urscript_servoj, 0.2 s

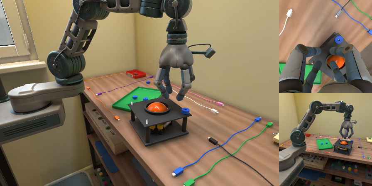R joints 12 44 31 70 0 78 136, 475 -414 127, 0 0 -100, -98 21 0, 41, tips 0 -30 157, 30 0 158, 0 30 157, -30 0 157. Torso joints 572. Base. Camera 95 -787 345, 50 78 -38, 83 -55 -3
servoj([0.2168, 0.7678, 0.5404, 1.2299, -0.0072, 1.3666, 2.3758])
rq_move(190)
set_thumb([0.000, -0.030, 0.157])
set_index([0.030, 0.000, 0.158])
set_middle([0.000, 0.030, 0.157])
set_ring([-0.030, 0.000, 0.157])
set_torso([0.572])
set_base([0.000, 0.000, 0.0000])

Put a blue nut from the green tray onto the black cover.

servoj([0.1496, 0.7873, 0.4556, 1.3613, 0.0013, 1.3291, 2.0922])
set_middle([0.000, 0.031, 0.157])
